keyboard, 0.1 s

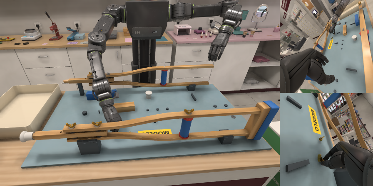R -121 523 480, -14 96 -24, 68 -8 -73, 0, tips 12 35 105, 14 46 106, 5 37 57, -8 33 52, -17 33 46. L 367 289 758, -1 100 0, 65 0 76, 40, tips 13 -13 104, 17 -66 106, 3 -66 106, -11 -67 102, -23 -68 92. Base. Camera 551, -1 55 83, 100 1 0

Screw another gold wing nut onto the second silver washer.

-
